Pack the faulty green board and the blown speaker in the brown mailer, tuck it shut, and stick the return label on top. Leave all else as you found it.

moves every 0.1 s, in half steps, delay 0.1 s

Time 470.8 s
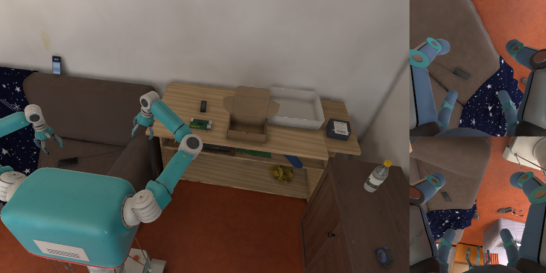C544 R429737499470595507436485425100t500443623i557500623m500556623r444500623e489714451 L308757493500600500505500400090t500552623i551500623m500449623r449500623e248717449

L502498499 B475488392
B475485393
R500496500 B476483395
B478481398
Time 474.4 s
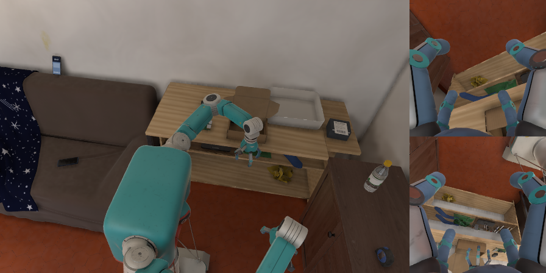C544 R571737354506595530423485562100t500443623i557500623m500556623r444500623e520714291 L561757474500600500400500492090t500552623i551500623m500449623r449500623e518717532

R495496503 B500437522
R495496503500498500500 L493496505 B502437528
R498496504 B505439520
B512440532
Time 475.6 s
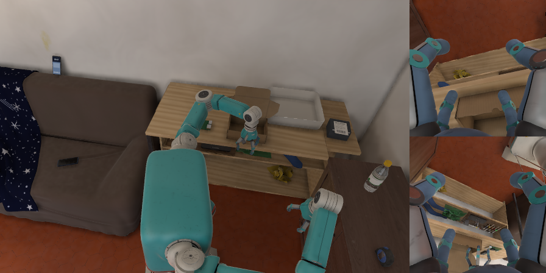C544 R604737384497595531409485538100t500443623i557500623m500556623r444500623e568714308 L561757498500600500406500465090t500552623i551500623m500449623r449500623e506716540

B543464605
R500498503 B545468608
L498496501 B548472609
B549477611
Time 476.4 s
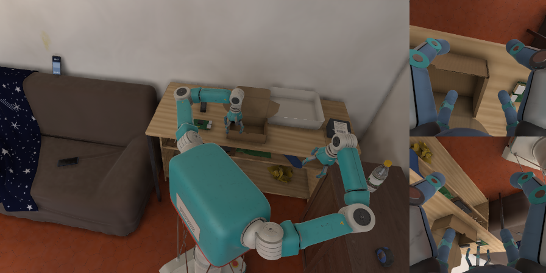C544 R635737452484595526401485493100t500443623i557500623m500556623r444500623e637714367 L545757534500600500433500426090t500552623i551500623m500449623r449500623e477716547

L498498501 B551497608
B550501603
B549505595
B546507583
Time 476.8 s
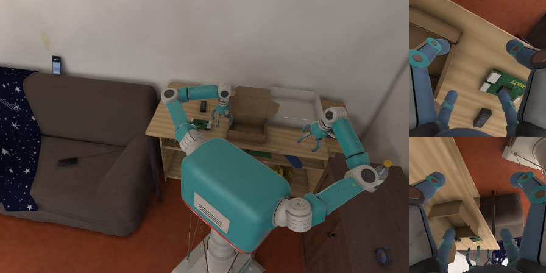C544 R636737493477595521407485467100t500443623i557500623m500556623r444500623e660714411 L528757548500600500455500411090t500552623i551500623m500449623r449500623e460716543

R499496498 B544510566
L500498500 B540512548
R500498497 L500498500500502500500 B536514532
L503498500 B532515522
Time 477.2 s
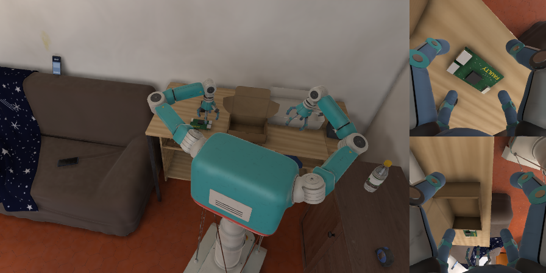C544 R627737528473595515417485446100t500443623i557500623m500556623r444500623e671714457 L510757556500600500477500403090t500552623i551500623m500449623r449500623e443716533

B526517515
R500496497 L502498499 B520518509
L498496497 B514519501
B508520493
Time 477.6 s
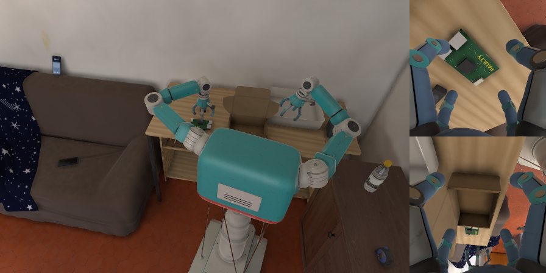C544 R623737548471595512424485437100t500443623i557500623m500556623r444500623e674714485 L503757563500600500487500401090t500552623i551500623m500449623r449500623e438716532

L499496496 B502521486
hold
hold
hold
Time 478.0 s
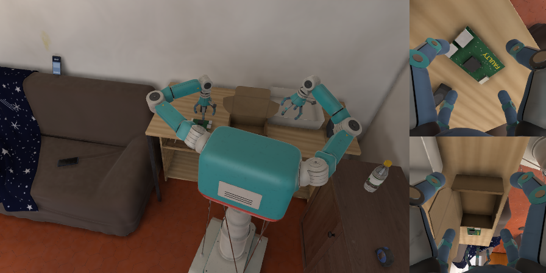C544 R626737547472595512422485439100t500443623i557500623m500556623r444500623e675714484 L506757565500600500485500401090t500552623i551500623m500449623r449500623e441716536

hold
hold
L500498500t500498500 B500500500
L496502505t500493500i491500500m500509500r509500500
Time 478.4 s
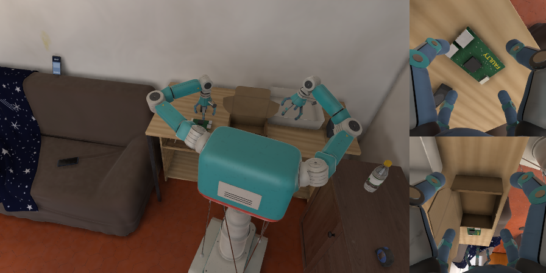C544 R626737547472595513422485439100t500443623i557500623m500556623r444500623e675714483 L506757565500600500485500401090t500552623i551500623m500449623r449500623e441716536

L494512516t500494500i489500500m500511500r511500500
R495496496 L484520519t500494500
L478526528500502500500t500498500i495500500m500505500r505500500
L480536541t500496500
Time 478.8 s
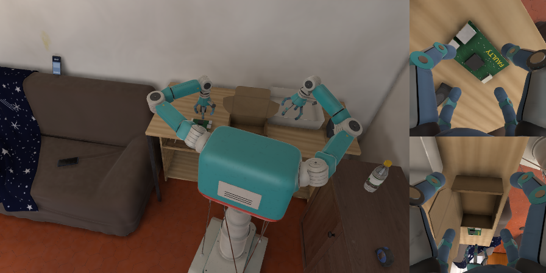C544 R626737547472595513422485439100t500443623i557500623m500556623r444500623e676714483 L505760569500600500484500401073t500545623i542500623m500458623r458500623e441717537

L485542545500502500500t500498500i496500499m500504499r504500499
L485546535t500492499i487500498m500513498r513500498
L487548524503502500500t500498500i497500500m500503500r503500500
R502496496 L496552515i503500500m500497500r497500500
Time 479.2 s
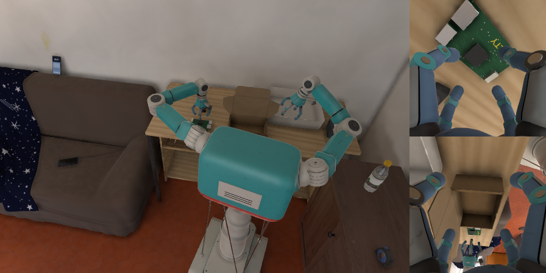C544 R625737547472595513422485439100t500443623i557500623m500556623r444500623e675714483 L501772578500600500483500401059t500539623i534500622m500466622r466500622e441723537

L500550507500502500500i507500501m500493501r493500501
L500538500
L499524498
hold
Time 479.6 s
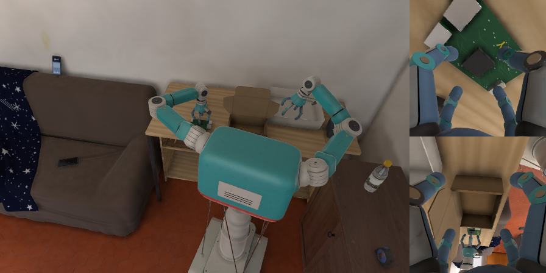C544 R626737547472595513422485439100t500443623i557500623m500556623r444500623e675714483 L501781579500600500482500402067t500540623i540500623m500460623r460500623e441727537

hold
hold
hold
L499510498t500492500i491500500m500509500r509500500
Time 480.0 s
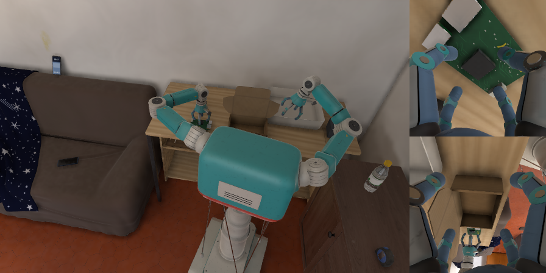C544 R626737547472595513422485439100t500443623i557500623m500556623r444500623e675714483 L501781579500600500482500402068t500540623i540500623m500460623r460500623e441727537

L500522500t500488500i488500500m500512500r512500500
L502524499t500488500i488500500m500512500r512500500
L500518497t500488500i487500500m500513500r513500500
L499508498t500488500i487500500m500513500r513500500
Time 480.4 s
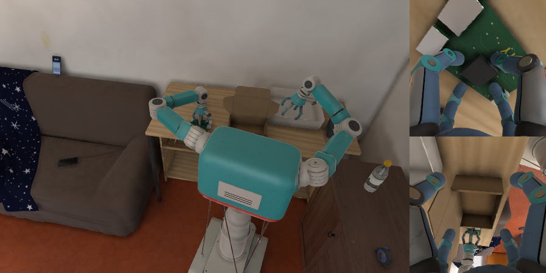C544 R626737547472595512422485439100t500443623i557500623m500556623r444500623e675714483 L501786579500600500482500402045t500529623i530500623m500470623r470500623e441729537

L499502498t500497499i495500498m500505498r505500498
Lt500494497i490500496m500510496r510500496
Lt500490494i486500493m500515492r516500492
Lt500488495i484500493m500516492r518500492
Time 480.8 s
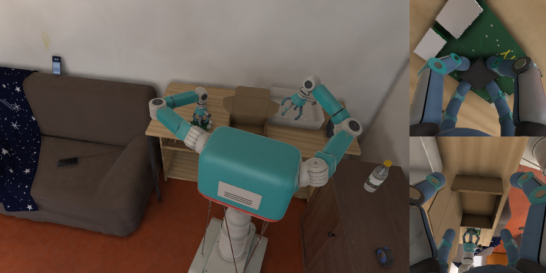C544 R626737547472595513422485439100t500443623i557500623m500556623r444500623e675714483 L501786579500600500482500402032t500523622i522500622m500478622r477500622e441729537

L499500498
Lm500515493
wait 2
L499490498
L499476498
L502450499
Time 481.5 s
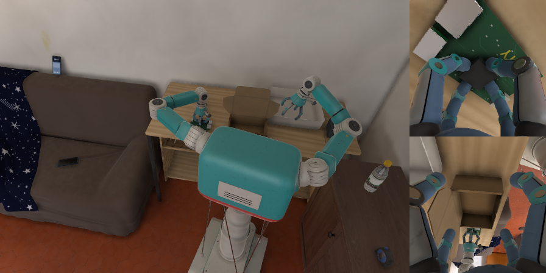C544 R626737547472595512422485439100t500443623i557500623m500556623r444500623e675714483 L501786579500600499482499402030t500522622i521500622m500479622r478500622e441729537

L505430497
L518424490
L537430484
L564448472
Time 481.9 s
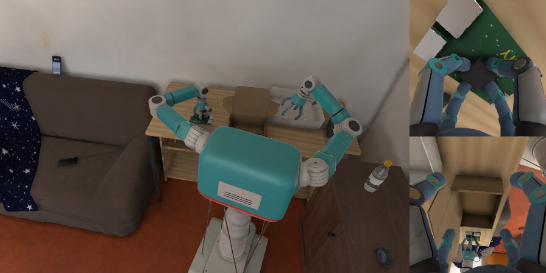C544 R626737547472595513422485439100t500443623i557500623m500556623r444500623e675714483 L502774578500600500482500402030t500522622i521500622m500479622r478500622e442724538

L582464464
L592474460
L596478459
L598480463e576494542
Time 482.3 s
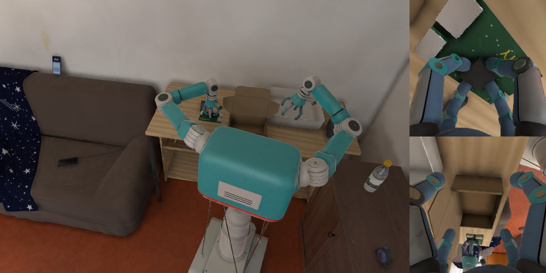C544 R626737547472595512422485439100t500443623i557500623m500556623r444500623e675714483 L519765571500600500482500402030t500522622i521500622m500479622r478500622e452725546

L600482464t500489495i486501494m499514494r516501493e577480536
L600488471i486501494m499514494r516501493e585486533
L602494477500500497500i486501494m499514494r516501493e588484528
L604500481i486501494m499514494r516501493e592488523
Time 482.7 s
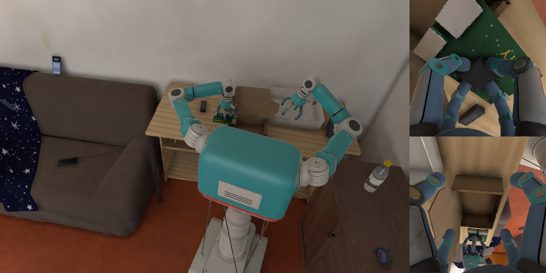C544 R626737547472595513422485439100t500443623i557500623m500556623r444500623e675714483 L540762564499600500482500402030t500522622i521500622m500479622r478500622e470723554

L603496483i486501494m499514494r516501493e598492517
L599498484i486501494m499514494r516501493
L590498485i486501494m499514494r516501493
L568500489i486502494m498514494r516501493
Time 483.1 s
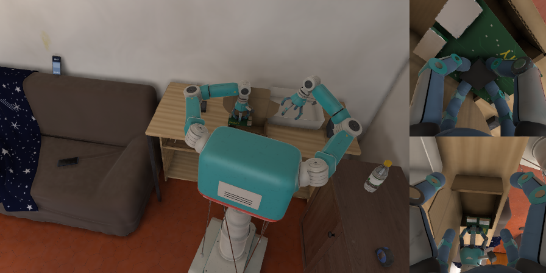C544 R626737547472595513422485439100t500443623i557500623m500556623r444500623e675714483 L565763561500600500482500402030t500522622i521500622m500479622r478500622e496721558

L543498492i486502494m498514494r516502493
L519496496i486502494m498514494r516502493
L505496497i486502494m498514494r517502493
Li486502494m498514494r517502493
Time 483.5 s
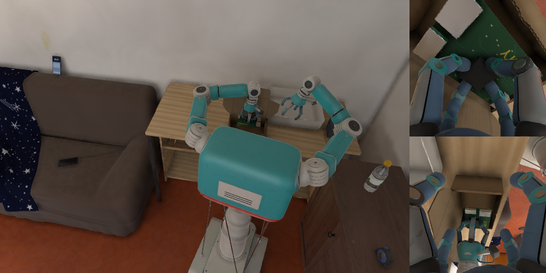C544 R626737547472595512422485439100t500443623i557500623m500556623r444500623e675714483 L573763559500600500482500402030t500522622i521500622m500479622r478500622e502721558

Li486502494m498514494r516502493
Li486502493m498514494r516502492
Li486502493m498514494r516502492
L499504498i486502494m498514494r516502493
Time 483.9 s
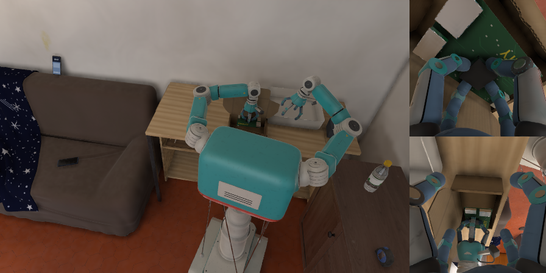C544 R626737547472595512422485439100t500443623i557500623m500556623r444500623e675714483 L573763559500600500482500402030t500522622i521500622m500479622r478500622e502721558

L499518498i486502494m498514494r516502493
L499540498i486502494m498514494r516502493
L499562498i486502494m498514494r516502493
L499570498i486502494m498514494r516502493
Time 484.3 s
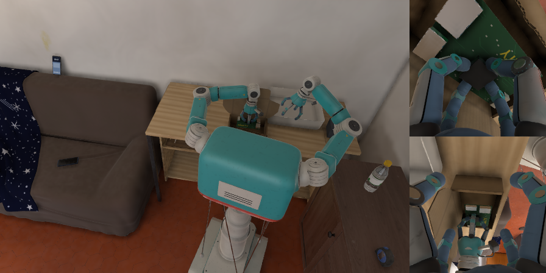C544 R626737547472595513422485439100t500443623i557500623m500556623r444500623e675714483 L573768559500600500482500402030t500522622i521500622m500479622r478500622e501724558

L499562498i486502494m498514494r517502493
L498550497i486502494m498514494r517502493
L498536497i486502494m498514494r517502492
L499522498t500488495i486502494m498514494r517502492
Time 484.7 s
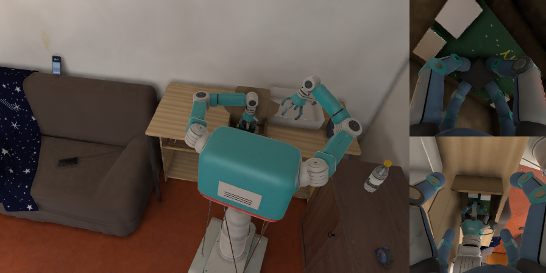C544 R626737547472595512422485439100t500443623i557500623m500556623r444500623e675714483 L573782559500600500482500402030t500522622i521500622m500479622r478500622e500731558

L500512500i486502494m498514494r517502492
L499504498i486502494m498514494r517502492
L499500498t500489495i486502493m498514494r517502492
L499500498i486502493m498514494r517502492
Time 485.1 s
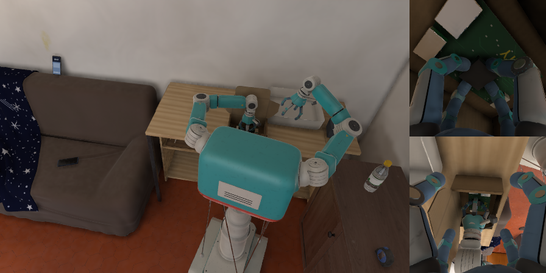C544 R626737547472595513422485439100t500443623i557500623m500556623r444500623e675714483 L573785559500600500482500402030t500522622i521500622m500479622r478500622e500733558

Li486502494m498514494r516502493
Li486502494m498514494r516502493
Lt500494498i493501497m499507497r509501497
Lt500500501i499500500m500501500r501500500
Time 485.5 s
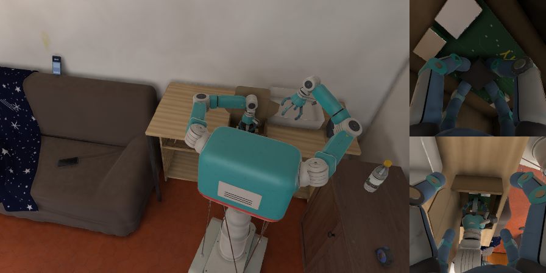C544 R626737547472595513422485439100t500443623i557500623m500556623r444500623e675714483 L573785559500600500482500402030t500522622i521500622m500479622r478500622e500733558

L499498498500502500500t500502500i501500500m500499500r499500500
Lt500503500i503500500m500497500r497500500
L499500498t500504500i504500500m500496500r497500500
Lt500509500i509500500m500490500r491500500
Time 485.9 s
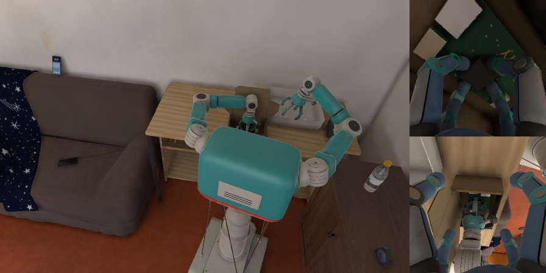C544 R626737547472595512422485439100t500443623i557500623m500556623r444500623e675714483 L573785559500600500481500402034t500524622i523500622m500477622r476500622e500733558

L499496498t500520501i519500501m500480501r480500501
L499490498t500531499i530500500m500469499r468500499
L499474498500498500500t500531498i533500498m500465497r463500497
L499450498t500515499i518500499m500482499r480500498
